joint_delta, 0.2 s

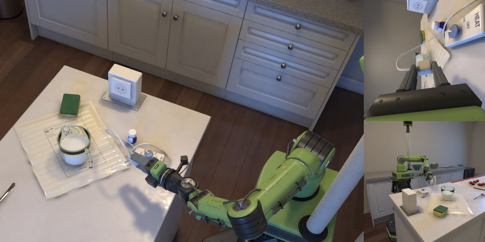R joints -72 85 -50 110 26 -15 -11, 532 121 113, 90 -34 -27, -34 -16 -93, 39. Torso joints 334. Camera 206 953 1368, 15 -64 -75, -93 -35 11

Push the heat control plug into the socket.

R524485512518531420669490
